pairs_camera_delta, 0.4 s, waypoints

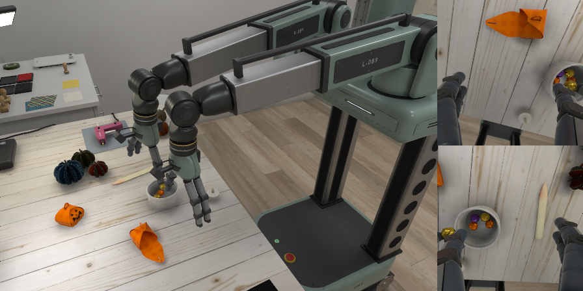R -200 53 882, -12 80 59, -64 -52 57, 126, tips 0 -74 145, 12 74 147, -12 74 147. L -82 136 767, -4 86 51, -64 -41 65, 126, tips 0 74 146, 12 -74 147, -12 -74 147. Camera 623, -1 -84 -55

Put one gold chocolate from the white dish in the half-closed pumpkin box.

R: position x=+4 y=+60 z=-81 rotation rx=-14.9 ry=-6.2 rz=+12.9 thumb thumb_x=+0 thumb_y=-8 thumb_z=-3 | L: position x=-6 y=+59 z=-88 rotation rx=-13.6 ry=-4.8 rz=+14.7 thumb thumb_x=+0 thumb_y=+7 thumb_z=-4
